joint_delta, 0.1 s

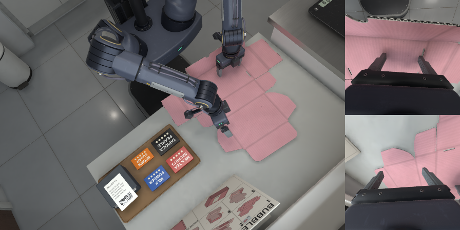R joints -4 48 19 79 -36 49 -35, 592 -55 102, 22 18 -96, -92 35 -15, 108. L joints -14 37 -6 116 -30 33 28, 403 151 15, 1 0 -100, 12 99 0, 89. Torso joints 478. Base. Camera 821 -306 1051, -37 12 -92, 61 78 -14

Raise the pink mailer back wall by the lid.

R509529513442525557469500 L506515498499499487501501 T499 B500500500
